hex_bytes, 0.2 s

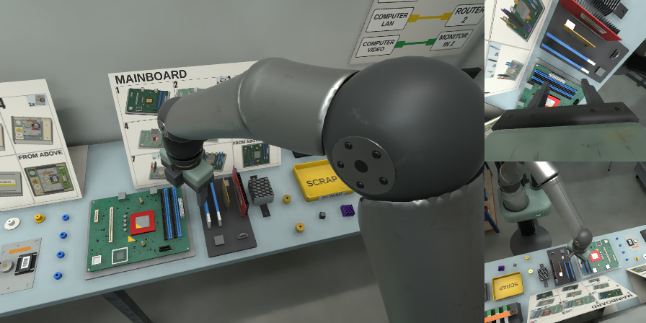R -83 565 363, -1 100 0, 77 1 -64, 64. Base. Camera 668, 5 78 63, 100 -6 0

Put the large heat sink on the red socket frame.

9218B37E18067FC64F6C2800800800
